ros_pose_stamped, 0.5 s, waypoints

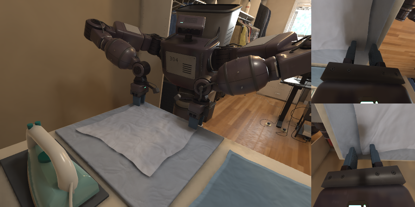R 453 -57 31, 1 -1 -100, 97 23 0, 35. L 424 258 34, 0 0 -100, -100 1 0, 35. Camera 1033 495 395, -72 -55 -42, -64 76 10
right_pose: {position: {x: 0.4527, y: -0.0570, z: 0.0314}, orientation: {x: 0.620, y: 0.785, z: -0.002, w: 0.007}}
right_gripper: {position: 0.0347}
left_pose: {position: {x: 0.4241, y: 0.2579, z: 0.0342}, orientation: {x: -0.702, y: 0.712, z: 0.002, w: 0.002}}
left_gripper: {position: 0.0354}

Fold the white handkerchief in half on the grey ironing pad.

right_pose: {position: {x: 0.4527, y: -0.0569, z: 0.0212}, orientation: {x: 0.620, y: 0.784, z: -0.002, w: 0.007}}
left_pose: {position: {x: 0.4243, y: 0.2577, z: 0.0235}, orientation: {x: -0.702, y: 0.712, z: 0.001, w: 0.002}}
